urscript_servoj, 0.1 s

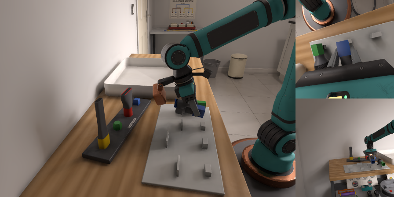R joints -39 -3 116 8 90 20, 390 310 78, -38 -14 -91, -30 95 -1, 33. Camera 237 963 460, 43 -78 -46, -88 -48 -1
servoj([-0.6869, -0.0574, 2.0289, 0.1387, 1.5656, 0.3515])
rq_move(179)

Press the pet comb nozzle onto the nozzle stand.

servoj([-0.6610, -0.1157, 2.0058, 0.0471, 1.4383, 0.3650])
rq_move(255)
